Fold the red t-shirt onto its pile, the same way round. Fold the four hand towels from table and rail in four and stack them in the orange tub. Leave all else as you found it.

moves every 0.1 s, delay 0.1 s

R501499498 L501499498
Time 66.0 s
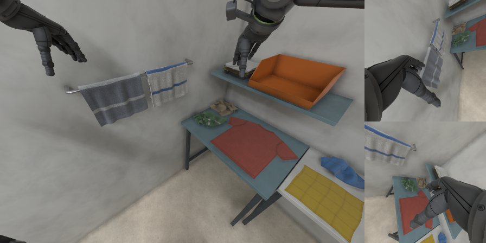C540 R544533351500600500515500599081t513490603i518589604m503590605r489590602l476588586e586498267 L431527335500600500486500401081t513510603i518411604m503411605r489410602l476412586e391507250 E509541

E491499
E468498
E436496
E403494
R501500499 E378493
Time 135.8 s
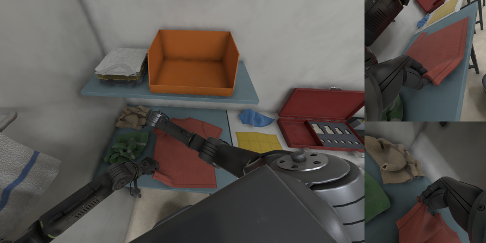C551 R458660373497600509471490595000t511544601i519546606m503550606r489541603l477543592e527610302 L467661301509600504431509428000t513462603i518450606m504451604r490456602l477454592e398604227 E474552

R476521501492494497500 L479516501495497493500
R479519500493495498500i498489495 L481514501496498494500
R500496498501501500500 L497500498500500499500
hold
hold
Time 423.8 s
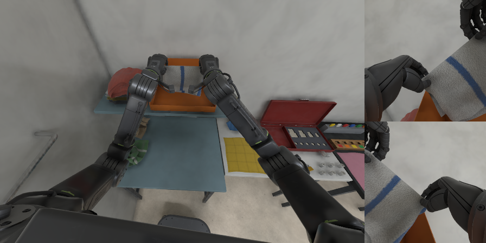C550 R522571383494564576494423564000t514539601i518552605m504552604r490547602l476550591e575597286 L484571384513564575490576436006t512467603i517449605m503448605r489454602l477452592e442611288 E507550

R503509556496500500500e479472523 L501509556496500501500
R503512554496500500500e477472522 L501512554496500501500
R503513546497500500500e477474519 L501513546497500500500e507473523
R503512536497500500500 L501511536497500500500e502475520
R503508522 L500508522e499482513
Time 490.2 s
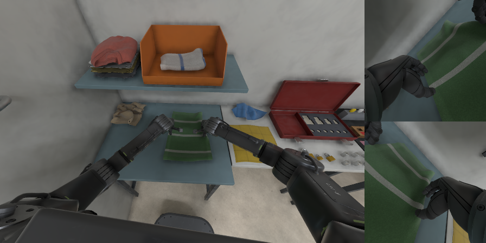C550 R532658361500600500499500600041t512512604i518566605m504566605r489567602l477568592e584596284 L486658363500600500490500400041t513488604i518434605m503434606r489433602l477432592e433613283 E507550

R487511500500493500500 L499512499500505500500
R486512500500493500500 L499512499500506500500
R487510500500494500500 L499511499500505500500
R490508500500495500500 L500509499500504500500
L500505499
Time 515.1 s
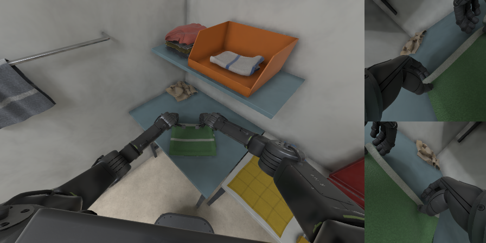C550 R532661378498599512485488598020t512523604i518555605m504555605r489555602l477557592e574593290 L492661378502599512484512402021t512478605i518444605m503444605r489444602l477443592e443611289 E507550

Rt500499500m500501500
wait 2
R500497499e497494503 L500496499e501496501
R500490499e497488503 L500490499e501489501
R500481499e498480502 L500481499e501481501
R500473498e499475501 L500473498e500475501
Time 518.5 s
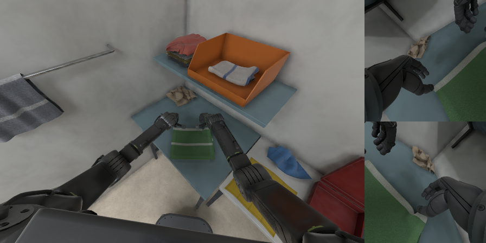C550 R532661378498599512485488598024t512521604i518558605m504558605r489558602l477560592e557609278 L492662378502599512484512402024t512479605i518442605m503442605r489442602l477440592e443610289 E507550

R507496473500505500500e514517477 L498497474500496500500
R508496464499507500500e523518472 L498496465500494500500
R510497459499508500500e530517470 L498497460500493500500
R510498457499509500500e534513471 L497498458499493501500
R510499456499509500500e532510472 L497499458499493501500
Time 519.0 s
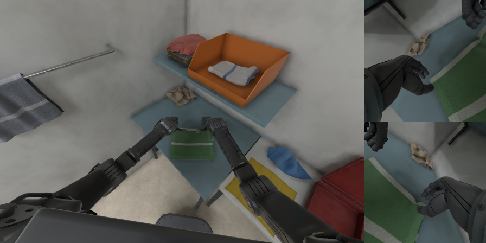C550 R535660367499599512493488599024t512521604i518558605m504558605r489558602l477560592e566617267 L491660367501599512491512401024t512479605i518442605m503442605r489442602l477440592e438616280 E507550

R509500456498508500500t500501500r500499500e526510471 L497499459499493500500
R509502457497506500500t500500501e521509470 L497501459498495500500
R510505458496503500500t500501500l500499500 L496504460496497500500t500499500
R510508459495501500500 L496508460495499500500
R510512459494500500500i500499500m500499500 L496512461494500500500i500501500m500501500r500501500l500501500
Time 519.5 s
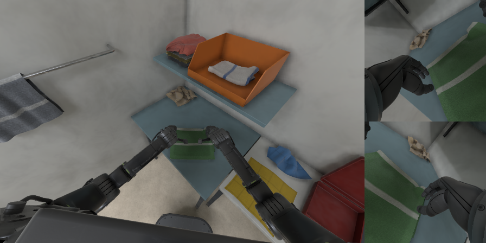C550 R539661350500600509501491600023t512522605i518558605m504558605r489557602l477560592e575621255 L490661351500600509498509400024t512479605i518442605m503442605r489442602l477440592e434621270 E507550

R511516460494500500500 L496516461494500500500
R510519461494500500500 L496518463495500500500e489504481
R508518467495500500500 L497517468495500501500
R507515474496500500500 L498515474
R504509483 L498510484
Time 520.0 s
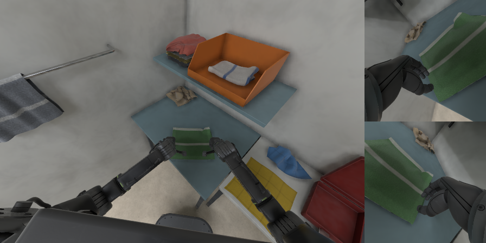C550 R543667336500600502502498600022t512522604i518557605m504557605r489557602l477559592e580622245 L488667337500600502498502400023t513478605i518443605m504443605r489443602l477441592e430622262 E507550

L499505491499500500500
hold
L500500498
hold
hold
R500506500 L500506500
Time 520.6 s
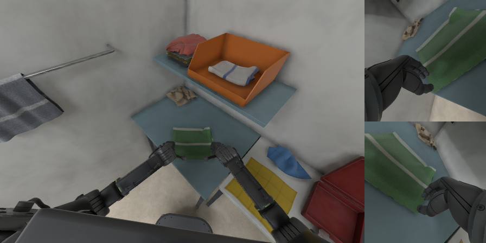C550 R544669332500600500502500600022t512522604i518557605m504557605r489557602l477559592e580622243 L488669333500600500498500400023t513478605i518443605m504443605r489443602l477441592e429623261 E507550

R500513501 L500512500
R500518502 L500518500499500500500
R500519502 L499519499
R500514501500501500500 L499514499
hold
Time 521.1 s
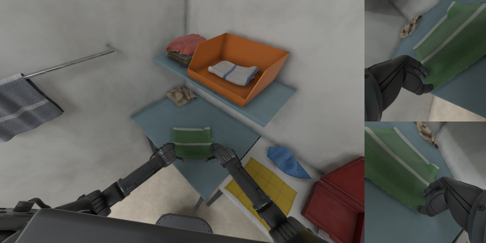C550 R544675333500600500502500600022t512522604i518557605m504557605r489557602l477559592e579623243 L488675334500600500498500400023t513478605i518443605m504443605r489443602l477441592e430623260 E507550

hold
hold
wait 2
R499501500 L500500500
L500501500
R500501499 L500502499
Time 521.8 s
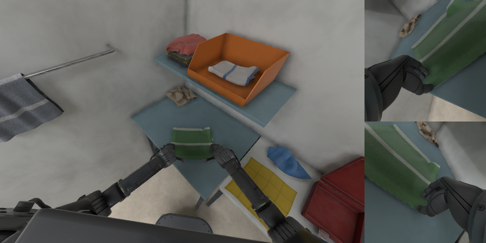C550 R544676333500600500502500600022t512522604i518557605m504557605r489557602l477559592e578623243 L488676334500600500498500400023t513478605i518443605m504443605r489443602l477441592e431623261 E507550

R500501499
hold
R500502499 L500501499
L500502499
hold
Rm499500501 L500502499
R500502499m499501500r500498500l500498500 Lt500498500i500501500m500501500r500501500l500501500
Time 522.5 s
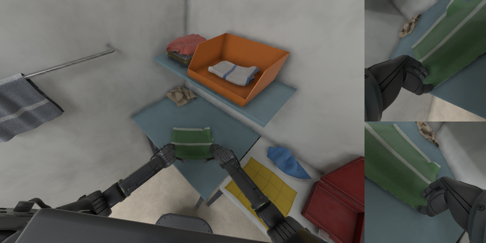C550 R544677334500600500502500600022t512522604i517557605m503557605r489557602l477559592e578623244 L488677334500600500498500400022t512478605i518443605m503443605r489443602l477441592e431623261 E507550

Rt501506499i500496499m500499500r500494500l500494500 L500502499t501493499i500503500r500506500l500505500
Rt501513497i500493498m500497499 L500503499t501487496i500506498m500503499
Rt502517495i500491498m500496499 Lt502482494i500509497m500505498l500505500
Rt501514495i500492498m500496499r500498500l500498500 L500502499i500508498m500505499r500503500
Ri500495499m500496499r500498500l500498500 Lt501492497
R500502499t500507498i500494499r500498500 Ll500501500
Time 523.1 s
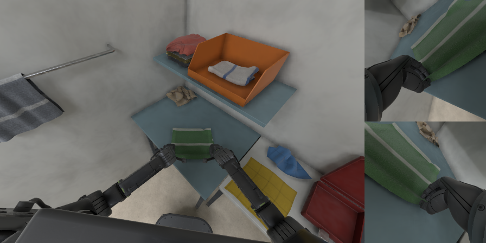C550 R544677334500600500502500600004t514535601i518551604m503552604r489551602l477553592e578623244 L488677334500600500498500400004t514465601i518449604m503448604r489450602l476447592e431623261 E507550

Ri500495499r500498500l500498500 L500502499i499506499m500502500r500501500l500502500
Rt500504499m500499500r500498500 L500503499t500496499i500505499r500501500
Rt500501500i500497499r500498500l500498500 Lt500499500i500503499m500501500
Lt500497500i500504499r500502500l500502500
Rt500502499i499496499m500499500 Lt500495499i500505499m500502500
Rt500505499i499495499m500498500r500499500 L499502499t500493498i500506499
Rt500508497i499493498m500497500 Lt500492497i500507498m500503499
R500503499t501509497l500499500 Lt500491497i499508498m500503499r500501500
Rt501510496i500492497m500497499r500499500 Lm500503499l501501500
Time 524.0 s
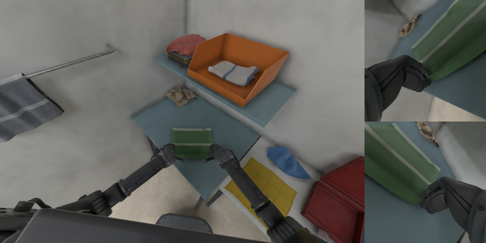C550 R544677334500600500502500600003t513535602i517550605m503550604r489547602l477549592e578623244 L488677334500600500498500400003t514465602i518449605m503450604r489453602l476451592e431623261 E507550

R501502499
Rl500499500 Lt501490496i500509497m500503499r500501500
L499503499m500504499l500501500
R500503499 Lr500501500
Rm500497499
Ll500501500
R501502499 Lr500501500
Rr500499500
Ri500491497 Lt500489496
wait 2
R500498500501500500500 L500498500501500500500i499510497
R500492502503499500500t500510496 L500493502503501500500
